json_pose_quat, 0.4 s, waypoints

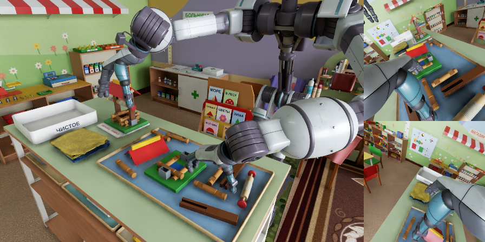R 874 -229 310, 18 0 -98, 6 -100 1, 119, tips 21 -14 152, 30 130 154, 6 130 155. L 745 82 75, -17 -3 -98, 0 100 -3, 119, tips 21 19 149, 30 -135 150, 5 -136 152. Camera 1239 387 563, -67 -60 -44, -67 75 1
{"right": {"position": [0.874, -0.229, 0.310], "rotation": [0.005, 0.996, 0.029, 0.089], "gripper": 0.119, "thumb": [0.021, -0.014, 0.152], "index": [0.030, 0.130, 0.154], "middle": [0.006, 0.130, 0.155]}, "left": {"position": [0.745, 0.082, 0.075], "rotation": [0.086, -0.001, -0.996, 0.013], "gripper": 0.119, "thumb": [0.021, 0.019, 0.149], "index": [0.030, -0.135, 0.150], "middle": [0.005, -0.136, 0.152]}}

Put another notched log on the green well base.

{"right": {"position": [0.874, -0.229, 0.309]}, "left": {"position": [0.742, 0.082, 0.041], "rotation": [0.085, -0.001, -0.996, 0.013], "thumb": [0.022, 0.018, 0.150], "index": [0.030, -0.136, 0.150], "middle": [0.005, -0.134, 0.153]}}
